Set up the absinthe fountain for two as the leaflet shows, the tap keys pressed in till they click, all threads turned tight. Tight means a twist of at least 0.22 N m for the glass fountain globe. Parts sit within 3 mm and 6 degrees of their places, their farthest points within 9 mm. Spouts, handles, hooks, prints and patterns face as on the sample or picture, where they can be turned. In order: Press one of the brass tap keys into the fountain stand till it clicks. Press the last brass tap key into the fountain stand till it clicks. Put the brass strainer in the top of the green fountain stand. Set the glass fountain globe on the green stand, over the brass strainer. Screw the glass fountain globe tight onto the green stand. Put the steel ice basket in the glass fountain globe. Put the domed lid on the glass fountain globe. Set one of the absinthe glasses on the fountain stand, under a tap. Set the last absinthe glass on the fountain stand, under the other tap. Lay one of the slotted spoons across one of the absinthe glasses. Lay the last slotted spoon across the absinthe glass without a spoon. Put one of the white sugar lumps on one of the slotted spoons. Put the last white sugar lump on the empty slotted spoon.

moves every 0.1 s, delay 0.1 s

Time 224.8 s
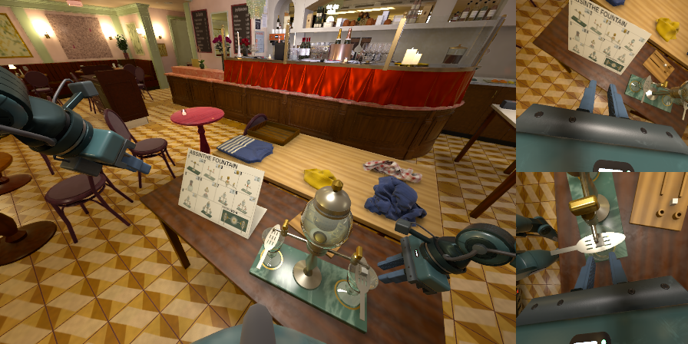C537 R586621306465592520546498589026e638539237 L439557328515581556597501474022e375548262 E500536

R509494515502511502500
R512492520503514502500
R512492523503516502500
R509492523503517503500
R506492521504517503500
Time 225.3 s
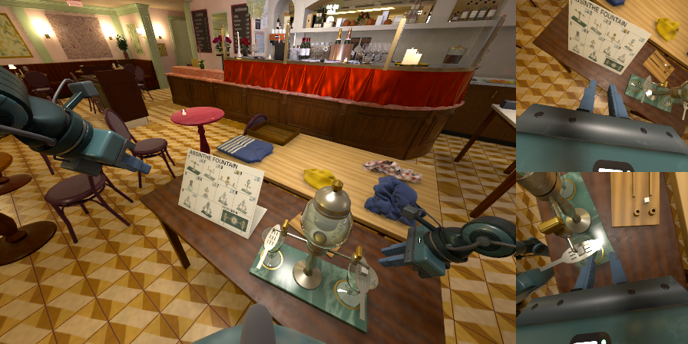C537 R591617316468589532567497574026e638538237 L439557328515581556596501474022e375548262 E500536

R504492520504517503500
R501493517503517503500
R500495516503517503500
R499495514504516502500
R499495513504516502500
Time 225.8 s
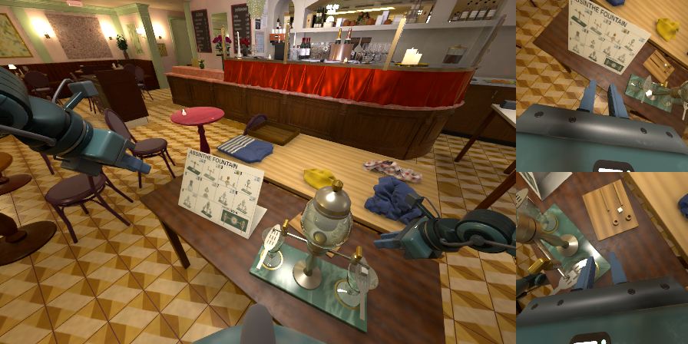C537 R592613326477584549588496547026e638541237 L439557328515581556597501474022e375548262 E500536

R498496511503517503500
R498497510503517503500
R498497508502513502500
R499498506502508501500
R500499503501504501500
